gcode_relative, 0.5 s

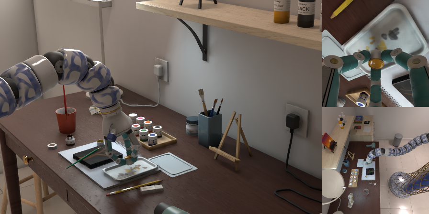R 614 416 50, 26 10 -96, -90 40 -20, 21, tips 0 -17 146, 17 9 146, -16 10 146. Camera 997 -959 711, -19 92 -33, 98 19 -2

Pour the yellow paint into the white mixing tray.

G91 G1 X-1.8 Y0.2 Z-0.5 A-9.0 B-18.6 C1.3 S6.2
